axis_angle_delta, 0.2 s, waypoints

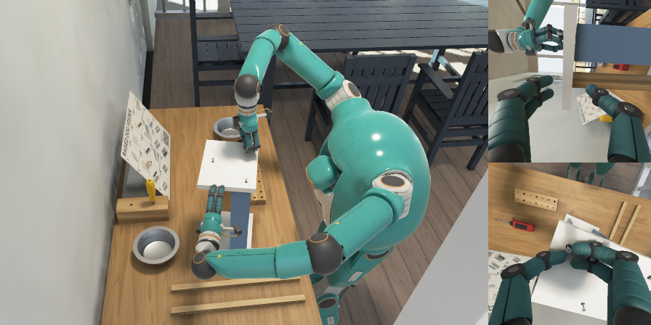R 396 -59 389, -5 0 -100, -25 97 1, 5, tips 0 -13 130, 12 11 131, -12 8 130. L 508 135 368, -22 -98 0, 0 0 -100, 49, tips 0 33 145, 12 -33 147, -12 -32 147. Base. Camera 566 958 1283, -11 -72 -68, -99 12 4

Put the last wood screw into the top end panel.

right position: 0.0 0.0 0.0; gripper: 1.4; thumb: 0.0 -0.3 0.0; index: 0.0 0.4 0.0; middle: 0.0 0.6 0.1
left gripper: 4.9; thumb: 0.0 0.0 0.0; index: 0.0 0.0 0.0; middle: 0.0 0.0 0.0
base: 0.0 0.0 0.0
